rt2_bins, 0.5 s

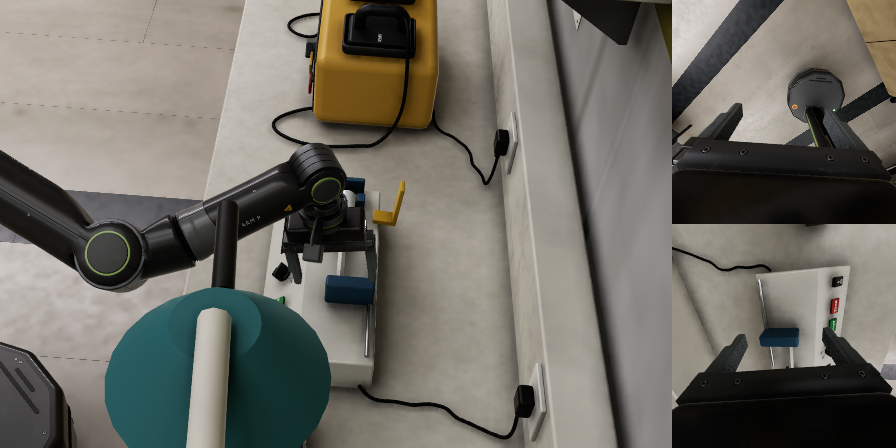R 500 -683 193, 11 -12 -99, -70 70 -16, 102. L 311 319 278, 0 0 -100, 0 -100 0, 110. Camera -152 -1336 1301, 48 48 -73, 75 -66 5

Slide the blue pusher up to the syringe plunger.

0 120 138 143 128 128 128 0 128 128 128 128 128 128 0
